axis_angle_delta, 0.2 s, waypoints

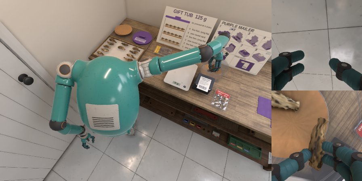R 239 -742 836, -38 1 -93, -90 -23 36, 14, tips 0 -17 145, 12 14 146, -12 15 146. L -250 251 340, -30 -11 -95, 77 -61 -17, 39, tips 0 29 146, 12 -28 146, -12 -28 146. Base. Camera -454 -212 1678, 51 4 -86, 4 -100 -3

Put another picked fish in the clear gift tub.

right position: -0.1 0.2 -2.4; rotation: -0.10 -0.99 0.04 0.2; gripper: 0.0; thumb: 0.0 0.7 -0.2; index: 0.0 -0.6 -0.2; middle: 0.0 -0.5 -0.2
left position: 0.0 0.0 0.0; gripper: 4.0; thumb: 0.0 0.0 0.0; index: 0.0 0.0 0.0; middle: 0.0 0.0 0.0
base: 0.0 0.0 0.0
